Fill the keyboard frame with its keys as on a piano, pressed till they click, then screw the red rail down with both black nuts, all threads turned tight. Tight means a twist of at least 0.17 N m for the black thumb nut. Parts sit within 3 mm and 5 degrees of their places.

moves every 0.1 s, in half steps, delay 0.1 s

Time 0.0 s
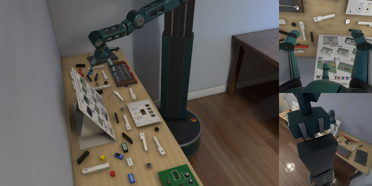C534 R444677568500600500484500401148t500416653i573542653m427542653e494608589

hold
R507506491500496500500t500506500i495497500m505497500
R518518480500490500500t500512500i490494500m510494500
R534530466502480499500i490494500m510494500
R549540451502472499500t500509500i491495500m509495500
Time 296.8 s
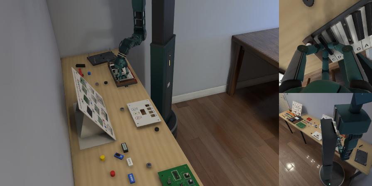C534 R463722621499600503569499572011t500487650i514508652m490506650e497672694

hold
hold
Rt500503499i490494495m506496497
Rt500499500i495497497m501499499
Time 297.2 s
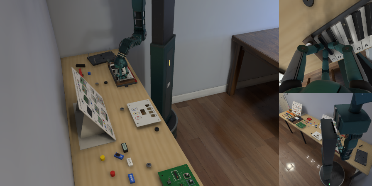C534 R463722621499600503569498572011t500487650i514508652m489506651e498673694

R501500498t500495502i501500500m496502501
Rt500494502i503502500m494504502
R501498498t500494502m493504502
R500494500t500496501
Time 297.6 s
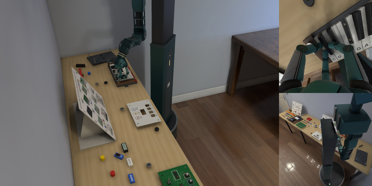C534 R463722621499600503569498572018t500482652i516509652m486508652e497673694

Rt500499500m498501500
hold
hold
R500484500
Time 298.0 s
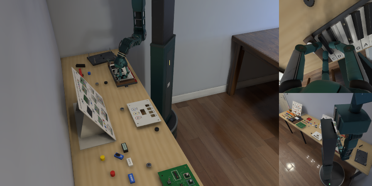C534 R463721621499600503569498572023t500480652i517510652m483510652e497673694

R499468502
R493472509506498502500
R489486516512496503500
R489496516512496503500
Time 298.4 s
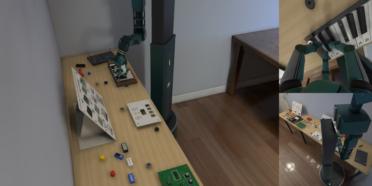C534 R462717623498600506568497573023t500480652i517510652m483510652e497673693

R492500512510498503500
R495506509506498502500
R497510503
R500514500
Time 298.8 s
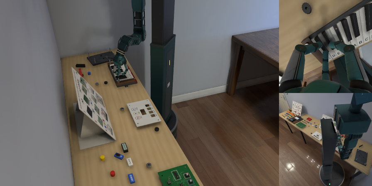C534 R461717625496599511567494574023t500480652i517510652m483510652e497673692

R500514500
R500514500
R501516502
R501518502502500501500i499500500
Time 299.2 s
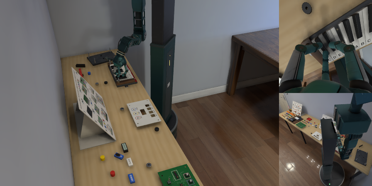C534 R460719625496599510567495574022t500481652i517510652m483510652e497673692

R501522502t500502499i495497498m504498499
R501516502t500506498i491495496m507496497
Ri491495496m508495497
Rt500504499
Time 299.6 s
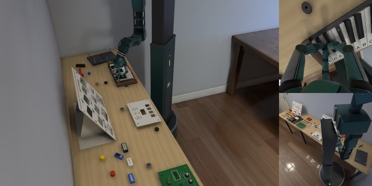C534 R460720624495599510567496574011t500485650i512507650m488507650e497673693

Rt500494503i507504503m494504503
Rt500491504
R500500500500500500500t500489506
Rt500489506m493504504
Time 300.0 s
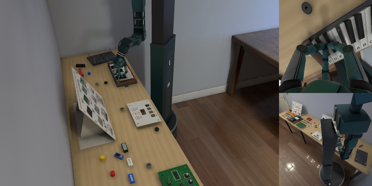C534 R460720624495599510567496574013t500486649i515509651m488507650e497673693

Rt500489505m494504504
Rt500489504m495503503
Rm494503503
Rt500490503
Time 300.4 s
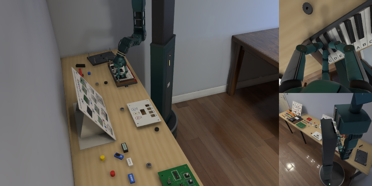C534 R460720624495599510567496574020t500482652i517510652m485509652e497673693

Rt500488503i502501500m492505502
Rt500483502i506504500m487508502
Rt500483502m486508502
Rt500485502m487508502
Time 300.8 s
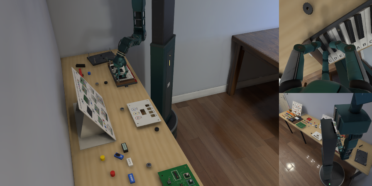C534 R460720624495599510567496574031t500474653i520511652m480511652e497673693

R501506502t500490501m489506502
R500492506503504497500t500493501
R495476509503510497500t500506498i497498499m500500501
R473468513502526499500t500514497i493496498m511494497
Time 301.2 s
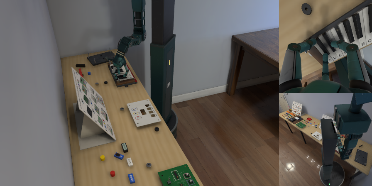C534 R460718625496599511569495573049t500462654i523513652m471517654e497673693

R447468519501546498500t500517495i489494496m517490494
R425476523499564498500t500502500i502501501m502499500
R409484529499574498500t500499501i506503502
R403490536499578498500
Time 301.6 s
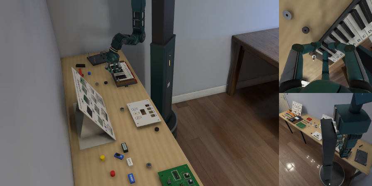C534 R448713629502599510590493543027t500475651i517510651m482510651e495673687

R400492539498580499500m497502501
R397494544498582501500
R395494550498580501500
R395496556498578501500
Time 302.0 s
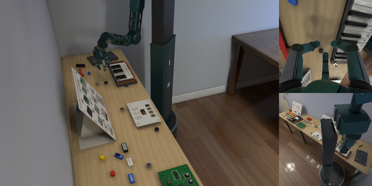C534 R427711638508600504599492485036t500473652i523513652m477513653e486672678

R394500562498580501500
R394502568498580501500
R394502575499580502500
R397506582499580502500
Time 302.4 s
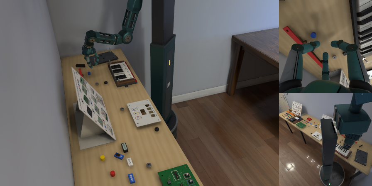C534 R404711651509600496574491433036t500473652i523513652m477513653e470668673

R399508588499580504500
R406512594499578504500
R413514596499576504500
R432518583499562504500
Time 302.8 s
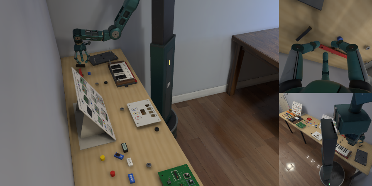C534 R383713670504599491524490404036t500473652i523513652m477513653e451659675

R451522565501546504500
R472524540501530502500
R486520519499516502500
R494512507499506502500
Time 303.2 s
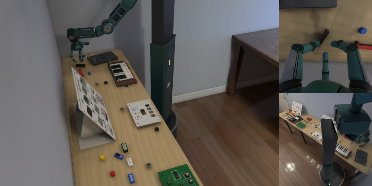C534 R374718682500599490494490401036t500473652i523513652m477513653e438650680

hold
R500502500
hold
hold
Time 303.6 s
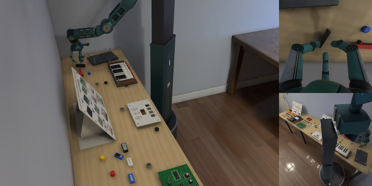C534 R373719683499599490493489401036t500473652i523513652m477513653e437649680

hold
R501508502501502498500
R505520504
R503526503
R503530503
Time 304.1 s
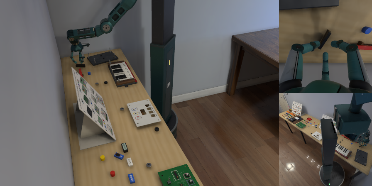C534 R373721683499599490492490401036t500473652i523513652m477513653e436649680

R501526502502500501500
R500522500
hold
R500504500
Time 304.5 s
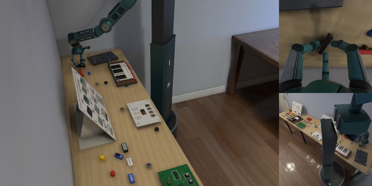C534 R374727684499600491492491401036t500473652i523513652m477513653e435647680

hold
hold
Rt500503500i498499500m503498500
Rt500508500i493496500m508495500
Rt500512500i490494500m511494500
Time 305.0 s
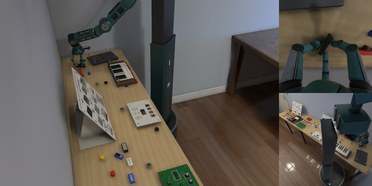C534 R374727684499600491492491401034t500475652i522513652m478513653e435647680

Rt500502500i498499500m503499499
Rt500505498i494496497m507496496
Rt500504500i497498500m503498500
Rt500503499i497498499m504498499
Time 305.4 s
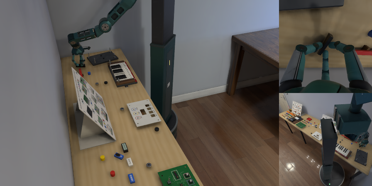C534 R374727684499600491492491401017t500482652i515509651m486508651e435647680

Rt500505498i494497498m506497498
Rt500508496i490494494m510494494
Ri491495495
R500498500
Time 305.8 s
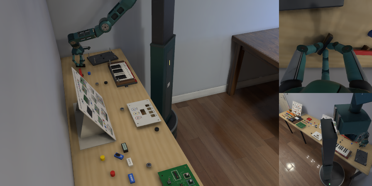C534 R374727684499600491492491401011t500484652i511506650m489506651e435647680

R500488500
R500474500500502500500
R501454498500504500500
R503440490500510500500
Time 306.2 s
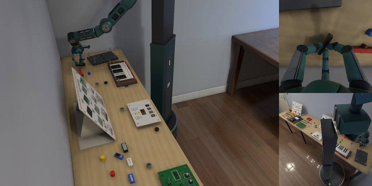C534 R374723684499600491491491401010t500484652i511506650m490506650e436648680

R511438466500534500500
R522444444501556502500
R521464446498546516500
R521484460493526533500
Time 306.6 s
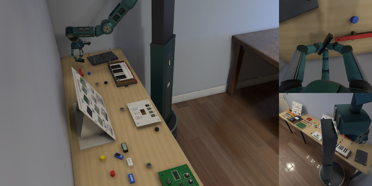C534 R376711676494599492465490407010t500484652i511506650m490506650e438650677

R530492465483526547500
R540490461473536553500
R547490459464548546500
R548492461457556536500
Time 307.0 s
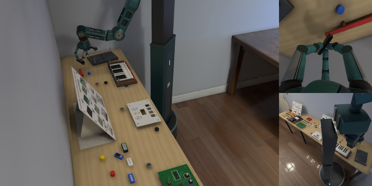C534 R382708667459590484452464420010t500483652i510506650m490506650e457663678

R546496467452562524500
R545498471450564515500
R544498475449564505500
R546498477450564494500
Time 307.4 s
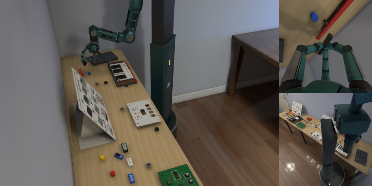C534 R392707660436575481433434465010t500483652i510506650m490506650e476670682

R547498480450564484500
R549498480451562476500
R551498481453560466500
R555498482457558461500
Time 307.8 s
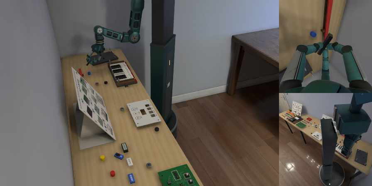C534 R402706655438577484422442523010t500483652i510506650m490506650e485672685

R562498480463556454500
R572500478467554447500
R588506474477550442500
R602512470490546437500
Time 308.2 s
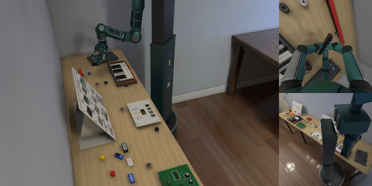C534 R417707651461591483427481566010t500483652i510506650m490506650e487672686

R616516463508540440500
R625520462522536444500
R617528468517540461500
R600534476505546483500
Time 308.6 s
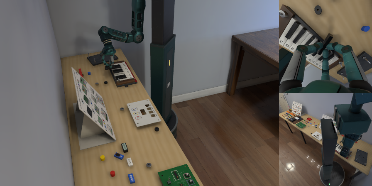C534 R443710643498600497447501585010t500483652i510506650m490506650e491673686

R570534486499538496500
R541532495498524499500
R517522498
R504512499500504500500
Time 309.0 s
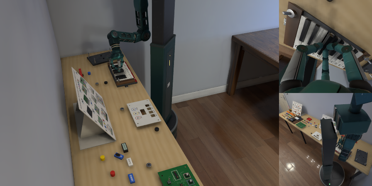C534 R457717641501600498468503595010t500483652i510506650m490506650e504672694

hold
R498500499498500501500
R500500500498500501500
hold
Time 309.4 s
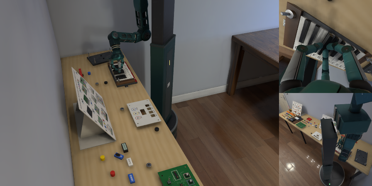C534 R456718640501600497469503595010t500483652i510506650m490506650e505672694

hold
R500500500
R502502499501498502500
R502502499
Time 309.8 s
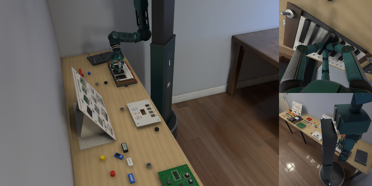C534 R457718640501600497469503595010t500483652i510506650m490506650e505672695

R502504499
R500506500
R500506500
R499504504
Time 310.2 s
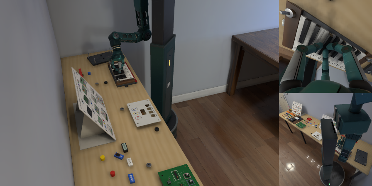C534 R457719640500600498469502595010t500483652i510506650m490506650e506672695

R498504508
R498504506
R500504500
R501508498
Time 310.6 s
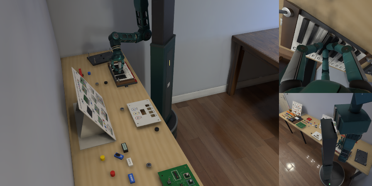C534 R457720641500600497468502595010t500483652i510506650m490506650e506672695

R501510496
R501512498
R500512500
hold
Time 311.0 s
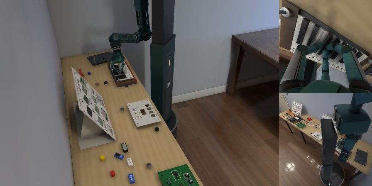C534 R457722641500600497468502595009t500483652i510506649m491505650e506672695

R498500499
hold
hold
Rt500505498i497498499m503498499
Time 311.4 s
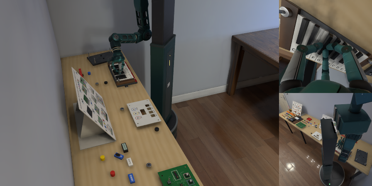C534 R457722641500600498468502595009t500483652i510506649m491505650e506672695

Rt500501500i499500500m501500500
R499500498t500499500i501500500m499500500
Rt500499500i502501500m499501500
R501498498t500499500
R500494500
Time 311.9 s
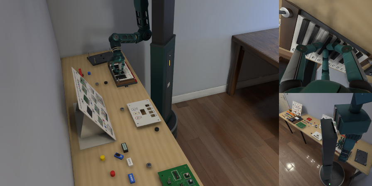C534 R457722640500600498469502595012t500481653i510506649m489506650e506672695

R500496500t500500499i501501500m499500499
hold
hold
hold
R500484500
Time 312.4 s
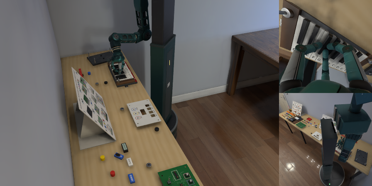C534 R457721640500600498469502595014t500481652i512507649m489506650e506672695

R501472498498500499500
R497476489495500496500i501501501m498501501
R493488481489500495500i503502502m496502502
R491496479489502495500i504502502m496503502
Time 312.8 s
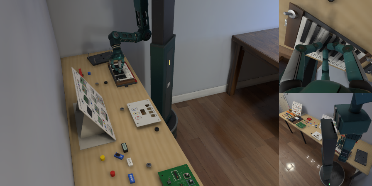C534 R457717639501600496469504595014t500481652i512507650m488507650e505672695

R493500481491502495500i504502502m496502502
R497506489495500496500
R499510498
R500512500
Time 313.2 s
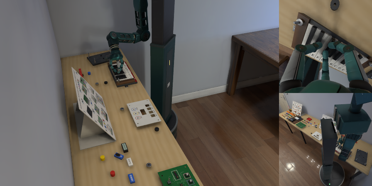C534 R455717636504599489469511595020t500481652i516509652m484509652e503672693

R499514502
R501518502500500500500i502501501
R501520502
R501522502i502501502
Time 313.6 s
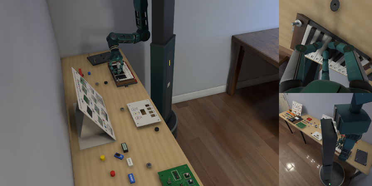C534 R455719635503599489469512594020t500481652i516509651m484509651e503672693

R501520502m497502502
Ri503502503
Rm497502503
Rm496502503
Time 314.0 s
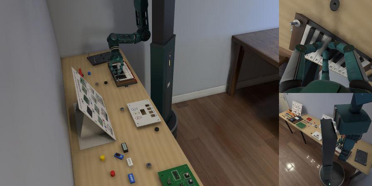C534 R455720636503599488469512594019t500481652i515509651m485509651e504672693

Ri504502503
R499502498500500500500m495503503
Ri505503504m495503504
Rm495503503
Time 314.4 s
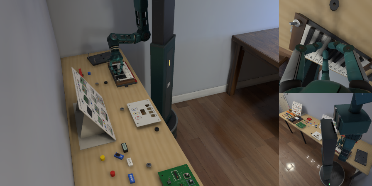C534 R455720636502599489470512595020t500481652i516509652m485509652e504672693

hold
hold
R500500500
hold
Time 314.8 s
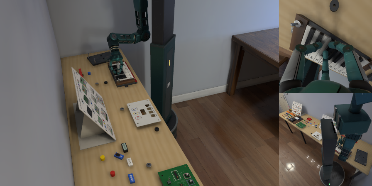C534 R455719635502599488469512595021t500481652i516509653m483510653e503672693

Ri504502501
hold
Ri502501500
R500500500m499501500
Ri501500499
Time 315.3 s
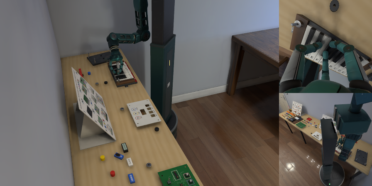C534 R455719635503599488469512594026t500481652i519511654m481511654e503672693

Ri499499499
Ri498499499m501499499
Rt500495501i501501499m498501499
Rt500492501i505503500m495503499
hold
Rt500496500i504502500
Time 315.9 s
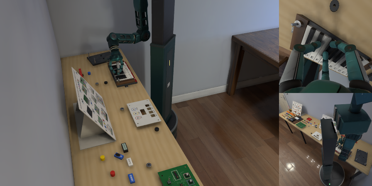C534 R455719635503599488469512594032t500475653i521512653m479512653e503672693

hold
hold
R500496500
R498486501501500498500
R484476498501504498500
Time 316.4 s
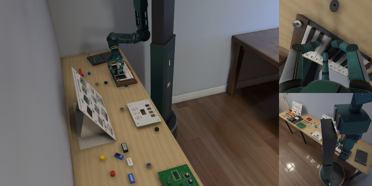C534 R455719635503599488470512594038t500473653i523514653m476514653e503672693

R450472486502512499500
R415474477506518502500
R388482471506524502500
R371492471506528502500
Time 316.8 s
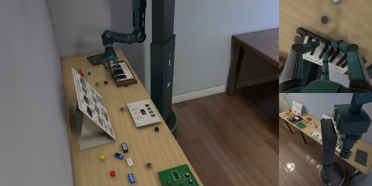C534 R442713632502600491479510597038t500473653i523514653m476514653e495673688

R364498473508528502500
R363500479508530502500
R361504485506530502500
R366510490506530502500
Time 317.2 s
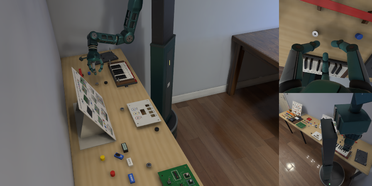C534 R413713627501600496500504600038t500473653i523514653m476514653e474669677

R383516495506526502500
R409520500506520502500
R441524503504514501500
R471522500501508502500
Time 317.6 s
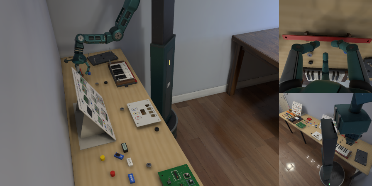C534 R390716626501600500518500598038t500473653i523514653m476514653e455660670

R489514501
R496506501
R500502500
hold
